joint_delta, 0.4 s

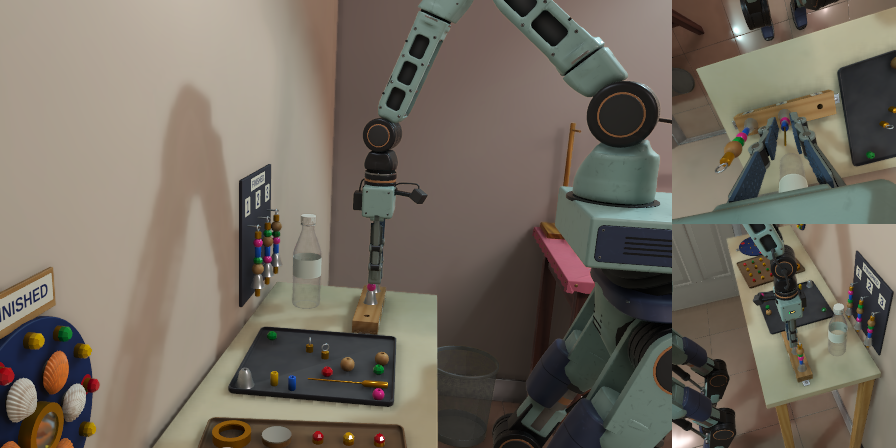R joints 19 42 4 117 -7 22 -10, 439 -114 93, 0 0 -100, 0 100 0, 23. Torso joints 390. Base. Camera 341 1151 499, 14 -96 -24, -99 -15 4

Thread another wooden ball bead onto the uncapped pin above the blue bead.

R498476499542500482502500 B500500500
